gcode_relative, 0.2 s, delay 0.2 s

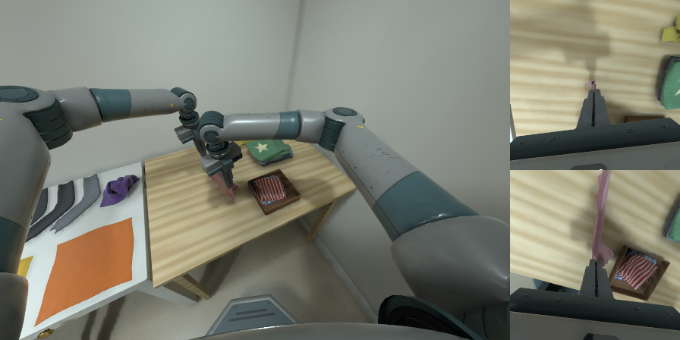R 554 43 144, 4 -6 -100, 53 -84 8, 2. L 729 153 145, 4 -6 -100, 53 -84 7, 2. Base. Camera 137 -9 659, 68 -8 -73, -11 -99 0

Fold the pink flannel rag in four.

T1 G91 G1 X-7.3 Y11.7 Z-16.2 A-4.1 B-2.5 C0.1 S3.0
T2 G91 G1 X-7.1 Y12.5 Z-16.2 A-3.9 B-2.5 C0.1 S2.9
